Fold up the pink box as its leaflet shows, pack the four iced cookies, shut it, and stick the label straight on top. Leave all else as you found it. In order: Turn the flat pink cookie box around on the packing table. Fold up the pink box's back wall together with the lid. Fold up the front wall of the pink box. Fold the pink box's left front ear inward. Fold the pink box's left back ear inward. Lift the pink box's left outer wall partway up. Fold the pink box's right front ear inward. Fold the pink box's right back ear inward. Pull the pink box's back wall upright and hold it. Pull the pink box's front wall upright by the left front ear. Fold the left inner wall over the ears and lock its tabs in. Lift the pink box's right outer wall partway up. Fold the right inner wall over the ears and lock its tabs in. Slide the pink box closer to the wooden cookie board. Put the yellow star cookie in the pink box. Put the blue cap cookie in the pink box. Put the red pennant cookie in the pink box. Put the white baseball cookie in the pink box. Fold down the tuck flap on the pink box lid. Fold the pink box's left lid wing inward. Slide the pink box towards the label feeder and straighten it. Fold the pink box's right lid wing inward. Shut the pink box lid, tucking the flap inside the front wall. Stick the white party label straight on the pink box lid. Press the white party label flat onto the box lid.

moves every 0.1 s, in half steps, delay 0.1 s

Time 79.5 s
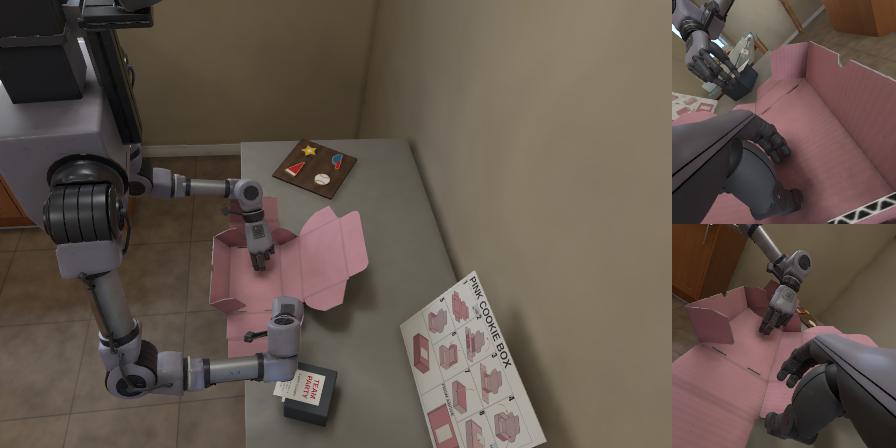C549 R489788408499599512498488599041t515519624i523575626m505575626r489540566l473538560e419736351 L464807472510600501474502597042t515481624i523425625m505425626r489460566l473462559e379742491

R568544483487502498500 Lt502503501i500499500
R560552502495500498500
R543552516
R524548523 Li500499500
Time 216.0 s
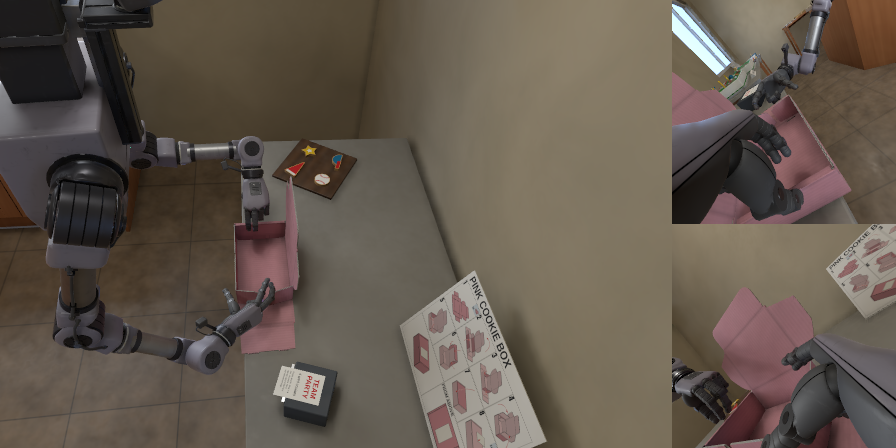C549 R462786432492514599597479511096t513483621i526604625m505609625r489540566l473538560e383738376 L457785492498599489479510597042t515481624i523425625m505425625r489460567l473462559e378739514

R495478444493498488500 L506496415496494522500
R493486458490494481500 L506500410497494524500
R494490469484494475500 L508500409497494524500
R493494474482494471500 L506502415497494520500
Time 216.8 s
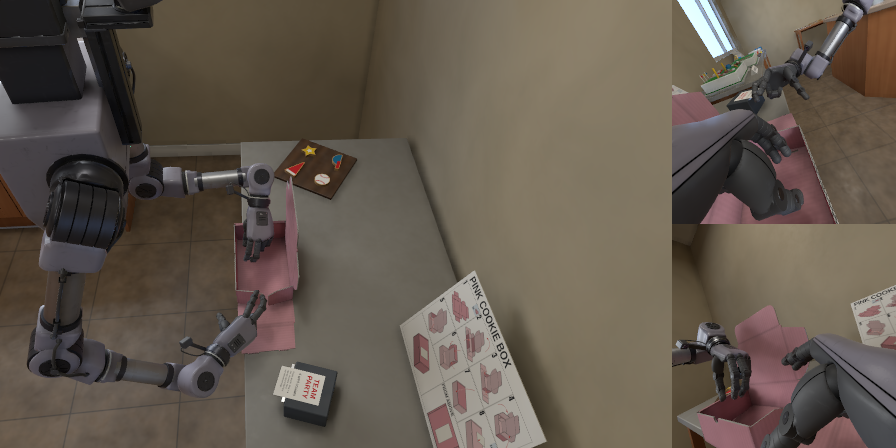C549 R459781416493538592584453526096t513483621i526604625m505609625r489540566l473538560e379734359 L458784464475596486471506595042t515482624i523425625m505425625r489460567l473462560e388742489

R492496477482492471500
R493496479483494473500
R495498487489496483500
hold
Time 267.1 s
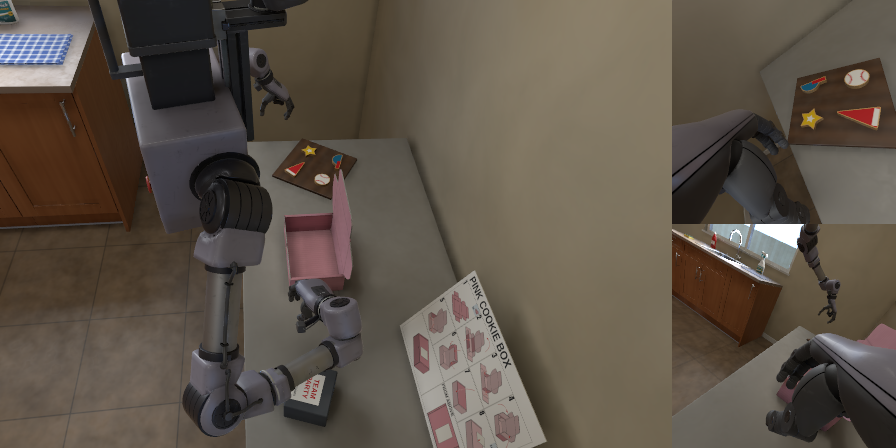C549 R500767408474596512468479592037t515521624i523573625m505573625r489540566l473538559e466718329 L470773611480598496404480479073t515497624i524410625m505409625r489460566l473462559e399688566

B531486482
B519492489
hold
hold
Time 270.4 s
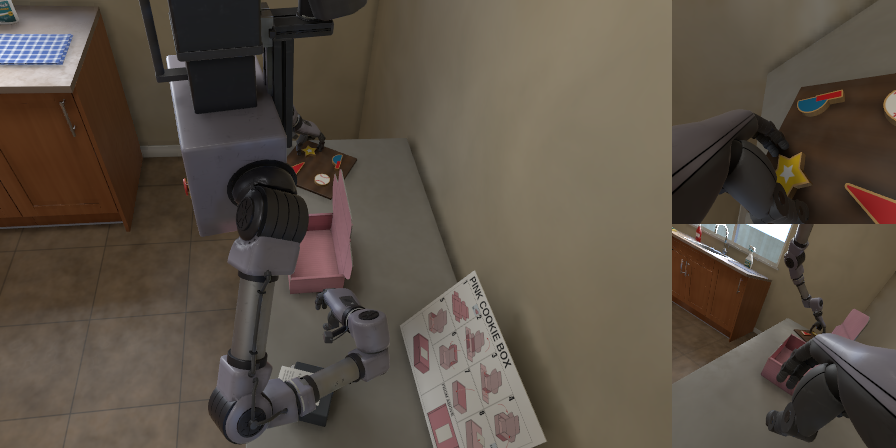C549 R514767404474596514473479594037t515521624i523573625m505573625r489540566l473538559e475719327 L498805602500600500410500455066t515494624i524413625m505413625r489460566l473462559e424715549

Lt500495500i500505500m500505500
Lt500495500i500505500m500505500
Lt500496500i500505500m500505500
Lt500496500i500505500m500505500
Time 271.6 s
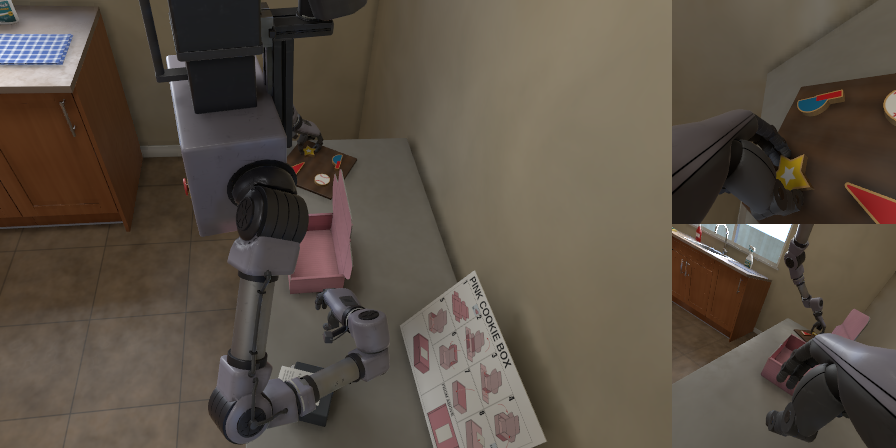C549 R514767404474596514473479594037t515521624i523573625m505573625r489540566l473538559e475719327 L498804602500600500411500455040t515482625i523426626m505428625r489460566l473462559e424715549

Lt500496500i500502500m500501500
Lt501491499i500503500r500499498l500500498
Lr500500497
Li500505499m500502499r500500497l500500497
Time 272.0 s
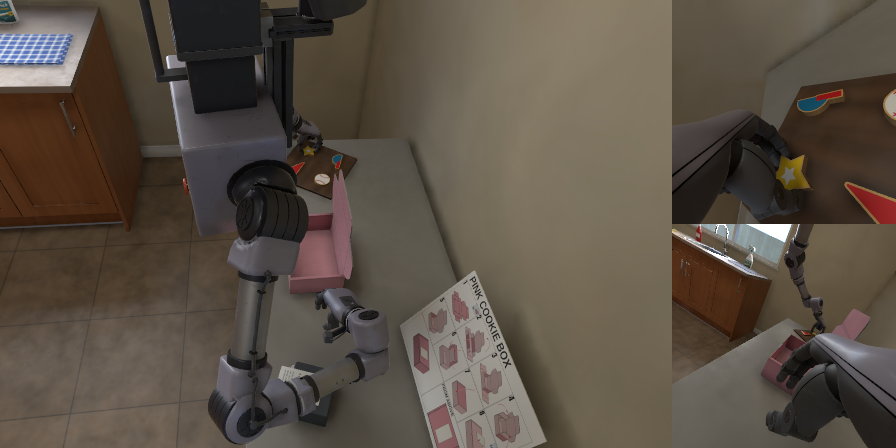C549 R514767404474596514473479594037t515521624i523573625m505573625r489540566l473538559e475719327 L498804602500600500411500455038t515481625i523427626m505429626r489460564l473462558e424715549

Lt500494499m500503499r500500497
L500486500
L500458500r500499498l500500498
L499430498500502500500
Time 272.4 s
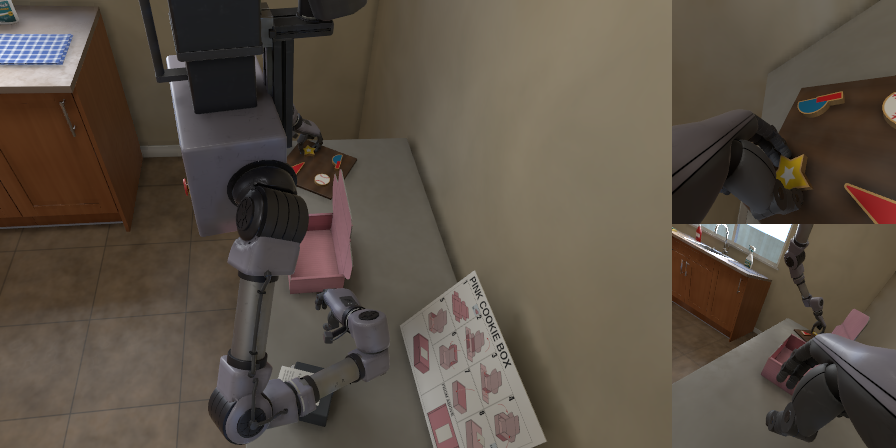C549 R514767403474596513473480594037t515521624i523573625m505573625r489540566l473538559e475719327 L498802602500600500411500455038t515481624i523427625m505429625r489460561l473462556e424714550

L498418492500506500500
L500430470500516500500r500499499l500499499
L500456445498528501500
L499480430497534499500
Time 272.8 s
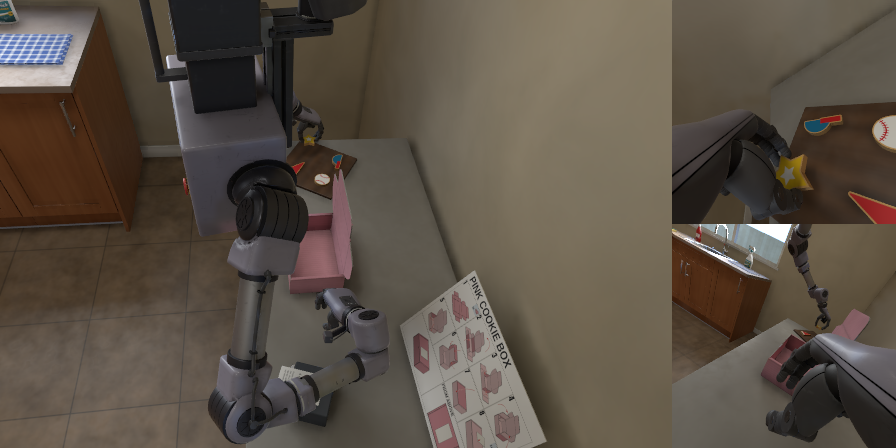C549 R514767404474596514473479594037t515521624i523573625m505573625r489540566l473538559e475719327 L498787598500600501407500463038t515481624i523427625m505429625r488458560l473462554e416698559

L497486422499538498500
L497488422500540500500
L497488424498540501500
L498488421498540501500
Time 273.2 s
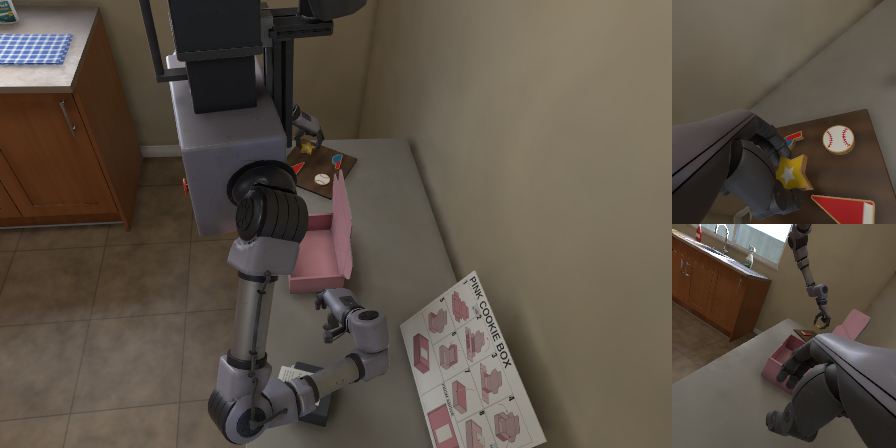C549 R514767404474596514473479594037t515521624i523573625m505573625r489540566l473538559e475719327 L497783579500600500400500494038t515481624i523427625m505429625r488458559l473461554e411690560

L497488424500538500500
L497488424499538498500
L497488424497538499500
L497488422498540501500
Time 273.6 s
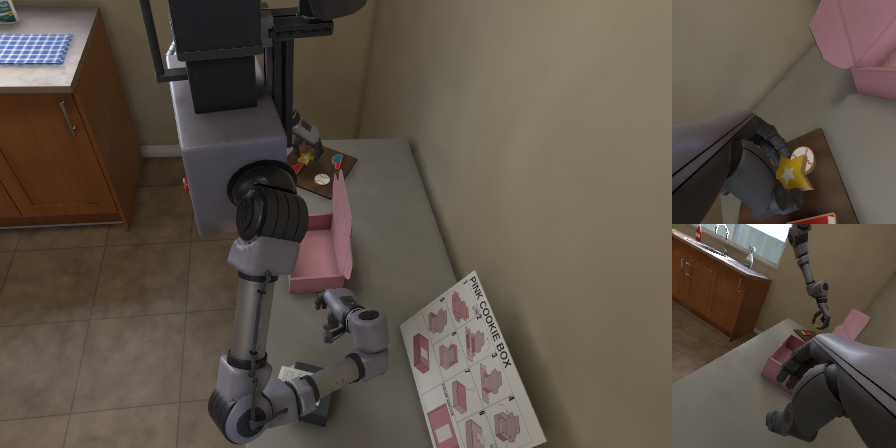C549 R514767404474596514473479594037t515521624i523573625m505573625r489540566l473538559e475719327 L496781565500600501402500519038t515481624i523427625m505429625r488458559l473461554e409688561

L497488424498540501500
L497488424498538501500
L497486422500538500500
L497488422500538500500
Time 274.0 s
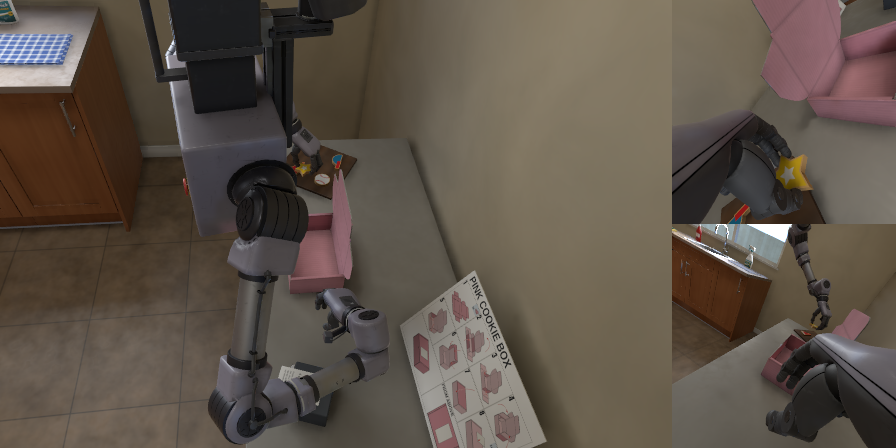C549 R514767404474596513473480594037t515521624i523573625m505573625r489540566l473538559e475719327 L495778546500600501413500550038t515481624i523427625m505429625r488458559l473461554e409688560

L497490422498538501500
L499490419498536501500
L501494413498534501500
L501498406498530501500
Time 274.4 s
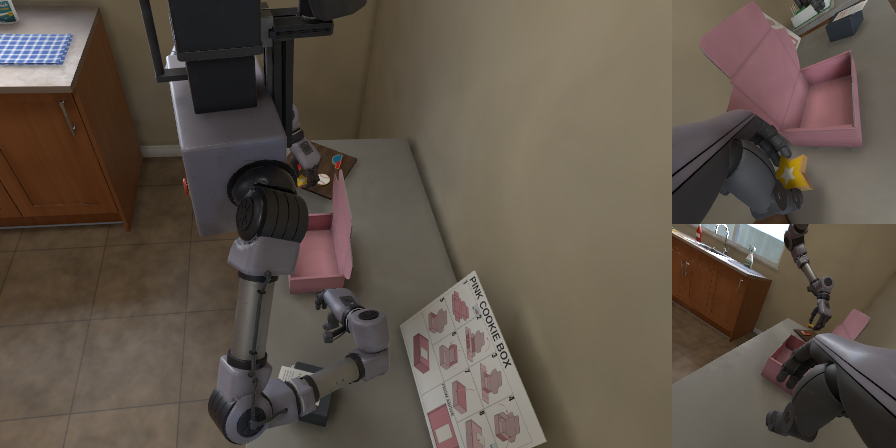C549 R514767404474596513473480594037t515521624i523573625m505573625r489540566l473538559e475719327 L495776530500600501428499569038t515481624i523427625m505429625r488458559l473461554e408694556

L503500396498526501500
L503504392498524501500
L504506391498522501500
L506506390498522501500
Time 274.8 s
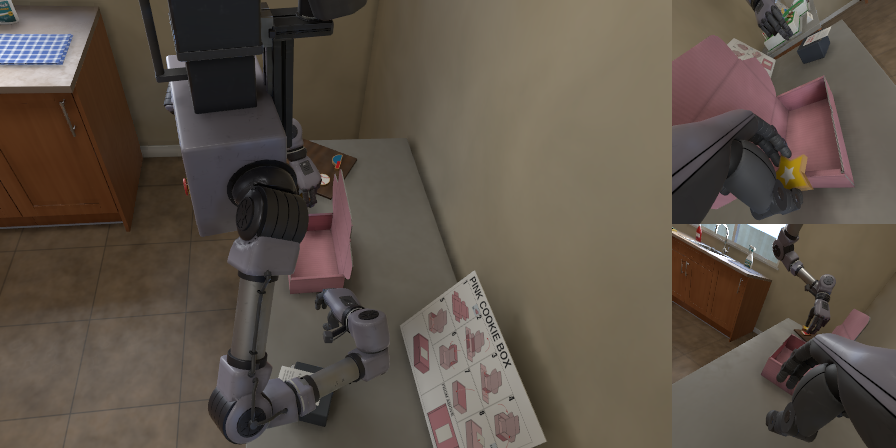C549 R514767404474596513473480594037t515521624i523573625m505573625r489540566l473538559e475719327 L495777508500600500443500582038t515481624i523427625m505429625r488458559l473461554e407712541

L504506391500522500500
L503506389498522501500
L503508389498522501500
L504514398498520501500
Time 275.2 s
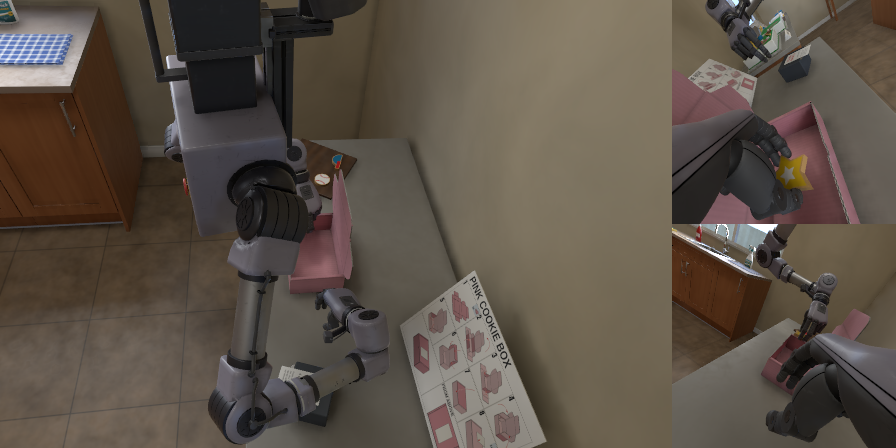C549 R514767404474596513473480594037t515521624i523573625m505573625r489540566l473538559e475719327 L496778485500600501458499591038t515481624i523427625m505429625r488458559l473461554e409729513

L503526414498516501500
L502542440498512501500
L500560466
L500570484500502500500
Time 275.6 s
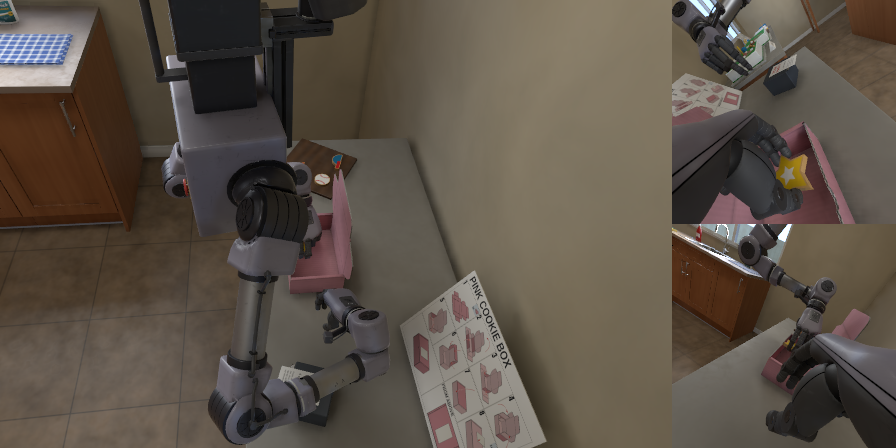C549 R514767403474596513473480594037t515521624i523573625m505573625r489540566l473538559e475719327 L496786468500600500468500595038t515481624i523427625m505429625r488458559l473461554e414734485

L500576496
L502568499
L501550502
L498538501
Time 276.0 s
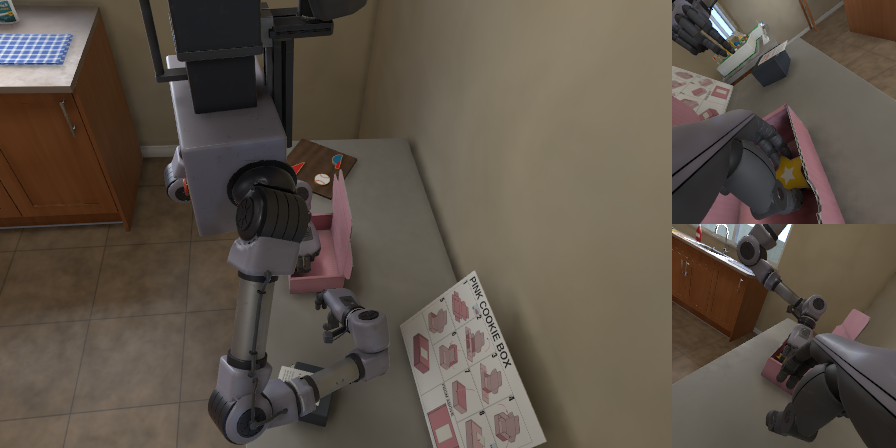C549 R514767404474596514473480594037t515521624i523573625m505573625r489540566l473538559e475719327 L496801467499600500468500595038t515481624i523427625m505429625r488458559l473461554e416734481

L498532501
L500524500
hold
hold
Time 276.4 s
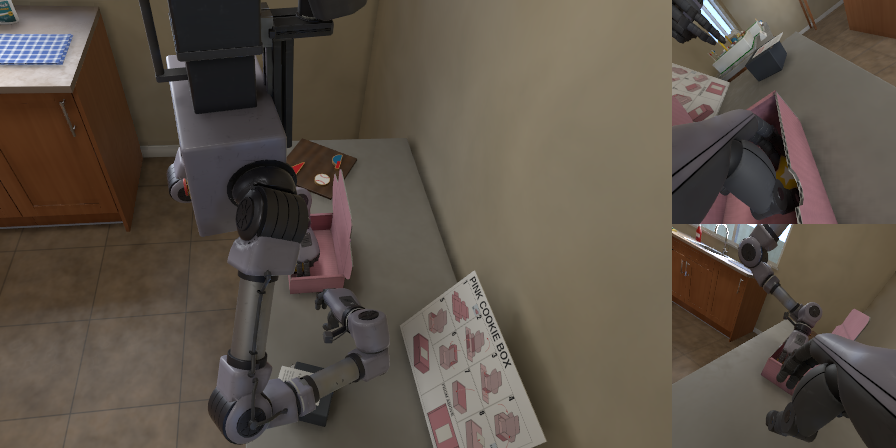C549 R514767404474596514473479594037t515521624i523573625m505573625r489540566l473538559e475719327 L496807467500600500468500595038t515481624i523427625m505429625r488458559l473461554e418735482

hold
Lt501497500i500502500m500502500
Lt501500500i500501500m500501500
Lt500501500i500499500m500499500
hold
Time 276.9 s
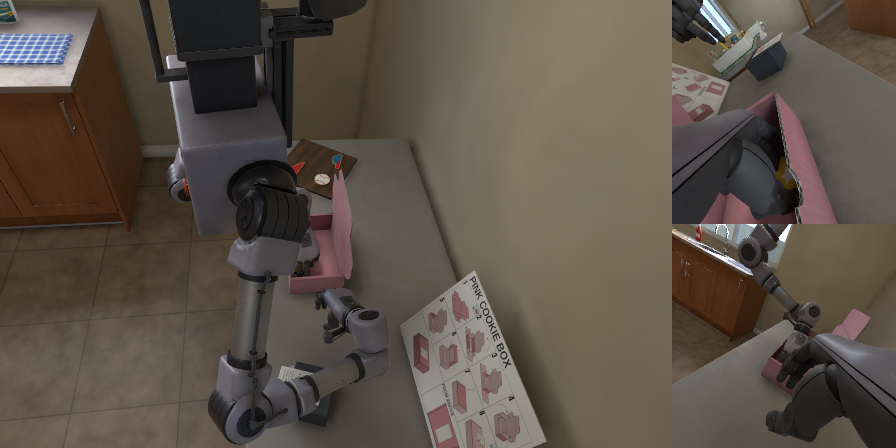C549 R514767404474596514473479594037t515521624i523573625m505573625r489540566l473538559e475719327 L496807467500600500468500595038t515482625i523427625m505430625r488458559l473461554e418735482

Lt499501500i500498500m500498500
Lm500498500
Lt500505500i501494500m500494500
Lt500504500i501494500m500491500r500501503l500501503
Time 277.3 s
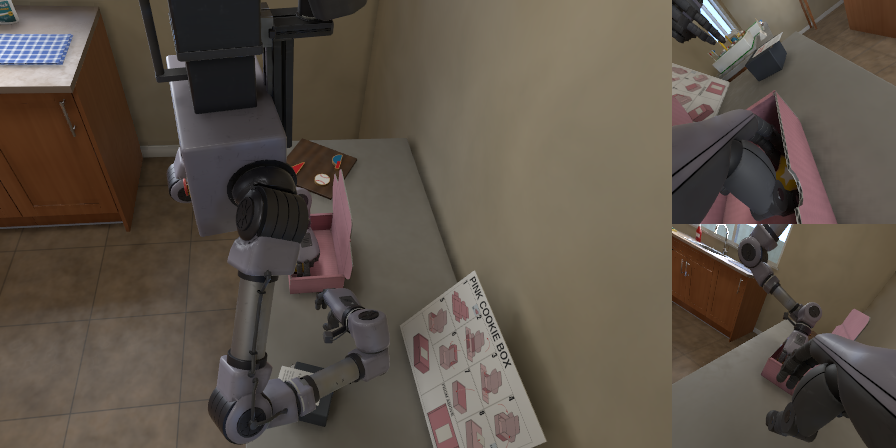C549 R514767404474596514473479594037t515521624i523573625m505573625r489540566l473538559e475719327 L496807467500600500468500595042t515483624i523425625m505428625r488458559l473461554e418735482

Lt500502500i500496500m500493500r500501505l500501504
Lm500497500r500501505l500501504
Ll500500503
Lr500501502
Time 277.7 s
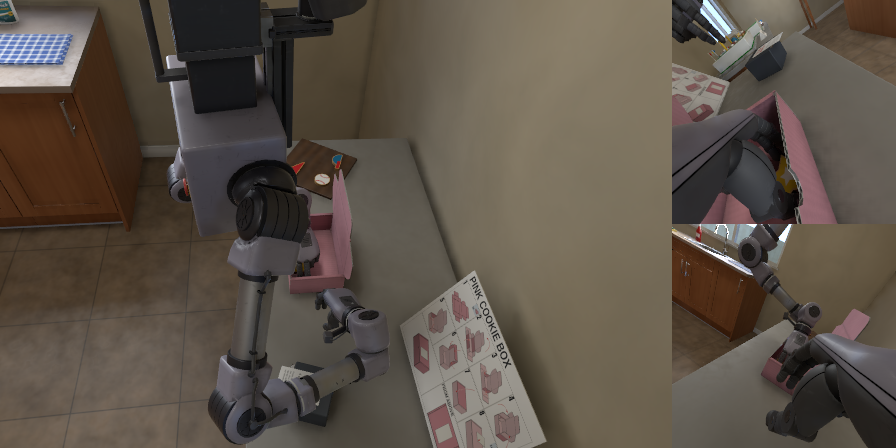C549 R514767404474596514473479594037t515521624i523573625m505573625r489540566l473538559e475719327 L496807467500600500468500595051t515486625i523420625m505420625r489459564l473462558e418735482

L500492500m500501500
L500480500
L500470500
L500466500
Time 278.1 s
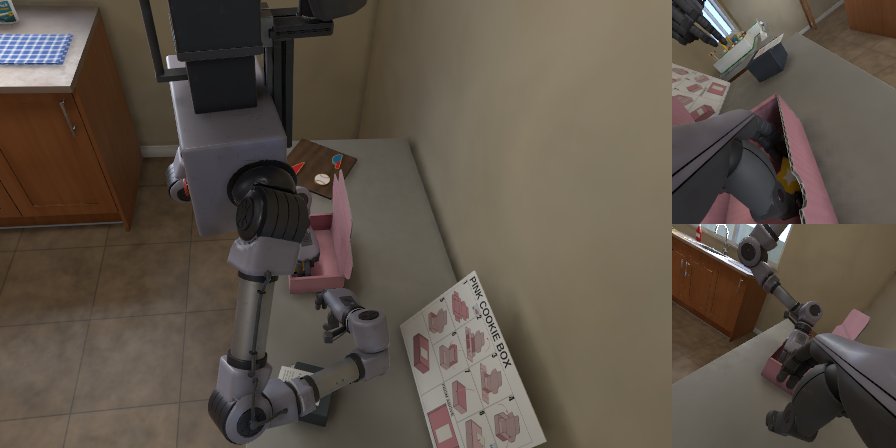C549 R514767404474596514473479594037t515521624i523573625m505573625r489540566l473538559e475719327 L496804467500600500468500595051t515486625i523420625m505421625r489460566l473462559e417734482

L500472500
hold
hold
hold
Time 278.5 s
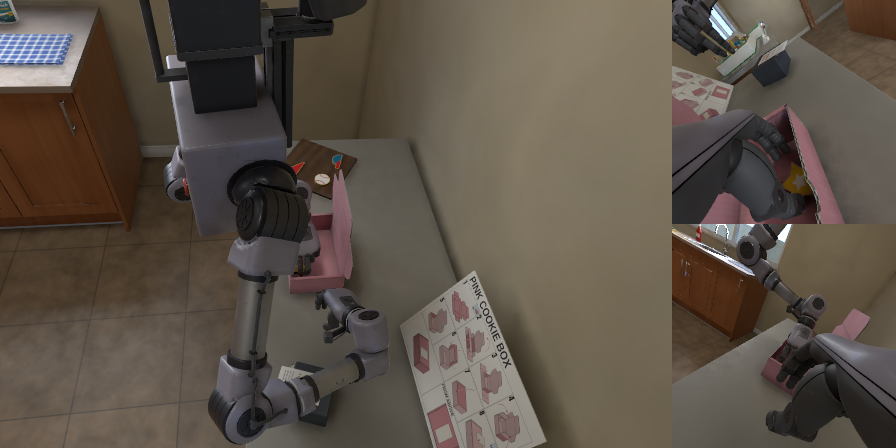C549 R514767404474596514473479594037t515521624i523573625m505573625r489540566l473538559e475719327 L496799467500600500468500595051t515486625i523420625m505421625r489460566l473462559e416734481

hold
L500454500t500503500i500497500m500496500
L501410502
L500404513m500497500
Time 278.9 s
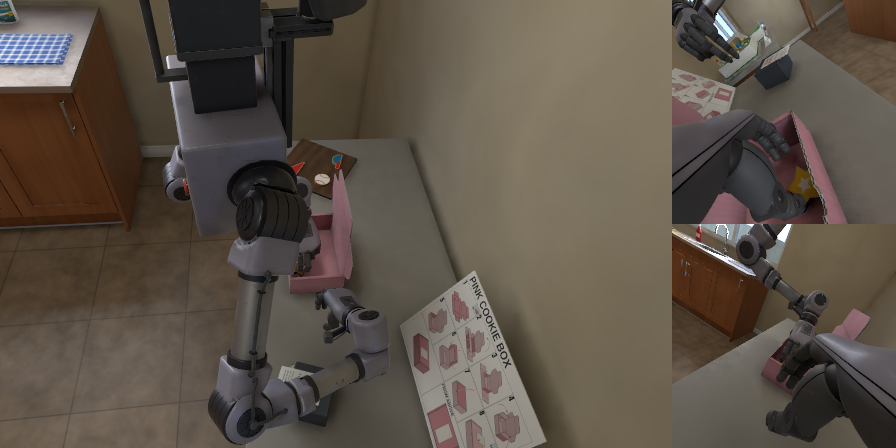C549 R514767404474596514473479594037t515521624i523573625m505573625r489540566l473538559e475719327 L496790467500600500468500595055t515488625i524418625m505418625r489460566l473462559e414733481

L499418528500496500500
L499442553500492500500
L498468576498488501500
L497484599498484501500
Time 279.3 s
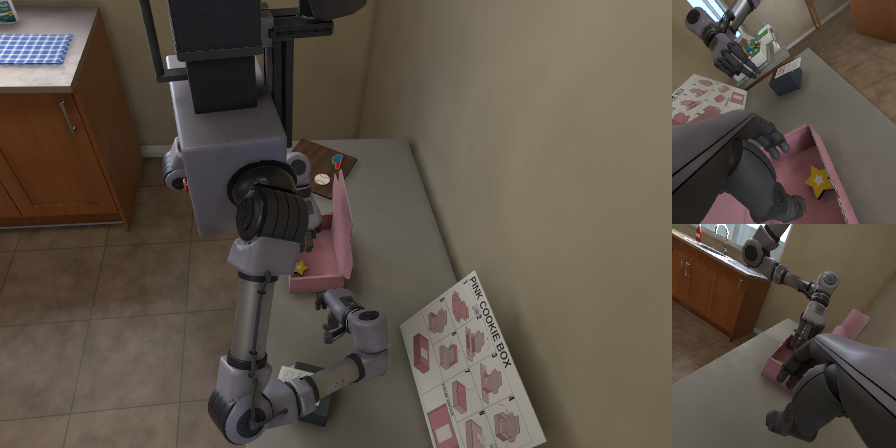C549 R514767403474596514473479594037t515521624i523573625m505573625r489540566l473538559e475719327 L496777475500600500464500593057t515489625i524417625m505417625r489460566l473462559e413733491

L497494608500482500500
L496500609500482500500
L496500607500484500500
L496500609502482499500
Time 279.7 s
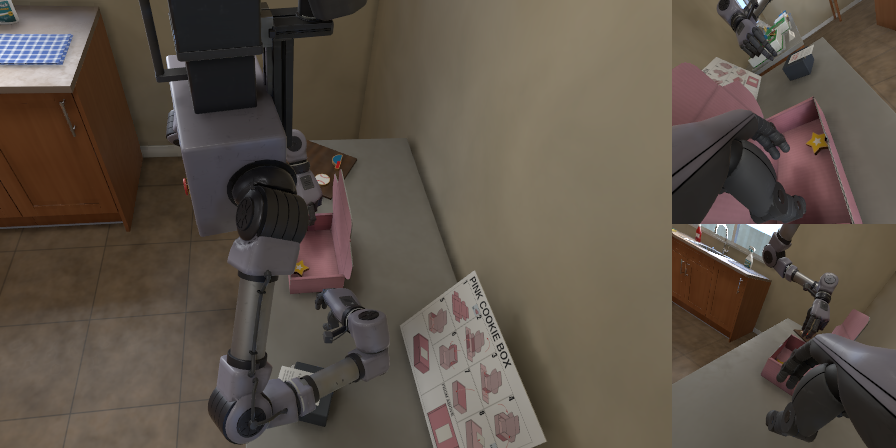C549 R514767404474596514473479594037t515521624i523573625m505573625r489540566l473538559e475718327 L495776498500600499453501588057t515489625i524417625m505417625r489460566l473462559e409724524

L497500611502482499500
L499502607502482499500
L506502608502482499500
L514504606502480499500
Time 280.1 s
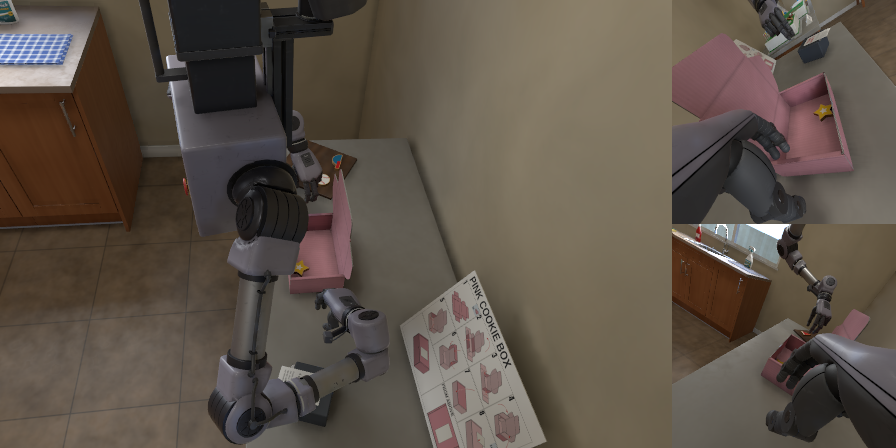C549 R514767404474596514473479594037t515521624i523573625m505573625r489540566l473538559e475718327 L495776521500600499441500581057t515489625i524417625m505417625r489460566l473462559e409707547

L523508601502478499500
L533510598502478499500
L541512601500478500500
L544512597500478500500
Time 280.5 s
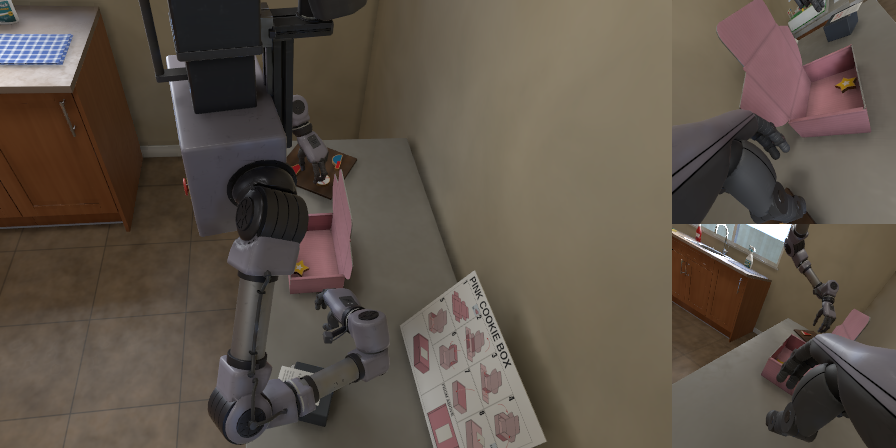C549 R514767404474596514473479594037t515521624i523573625m505573625r489540566l473538559e475718327 L501777544500600499429500571057t515489625i524417625m505417625r489460566l473462559e413700555

L544512599503476501500
L543512595503476501500
L546512598502476499500
L545512596502478499500
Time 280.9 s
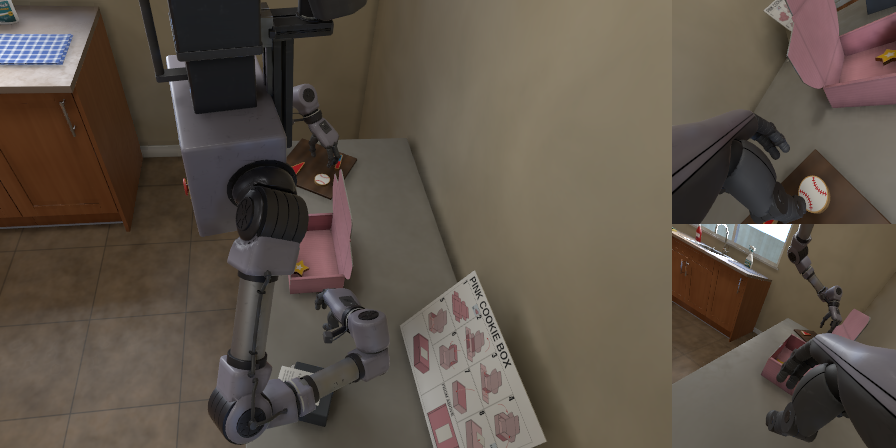C549 R514767404474596514473479594037t515521624i523573625m505573625r489540566l473538559e475718327 L511779565500600499418500557057t515489625i524417625m505417625r489460566l473462559e422706556

L545512596503478501500
L544514594503476501500
L541520589502478499500
L528536560502486499500
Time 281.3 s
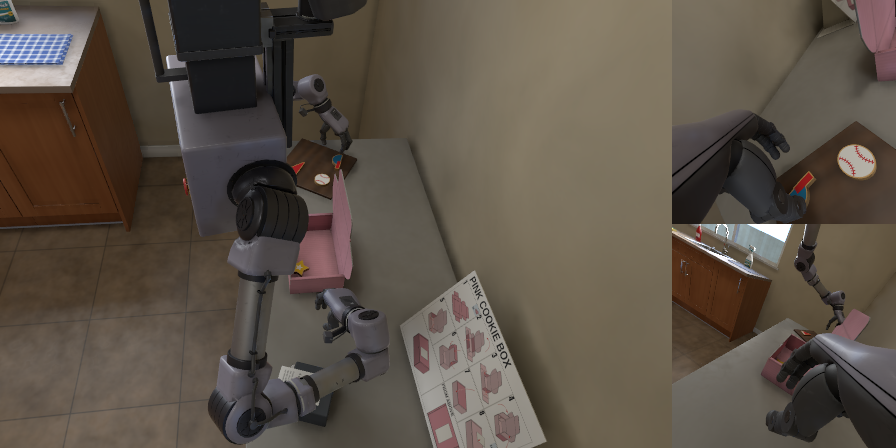C549 R514767404474596514473480594037t515521624i523573625m505573625r489540566l473538559e475718327 L521782586500600500409500542057t515489625i524417625m505417625r489460566l473462559e436712556

L515550528501492502500
L506540506
hold
hold
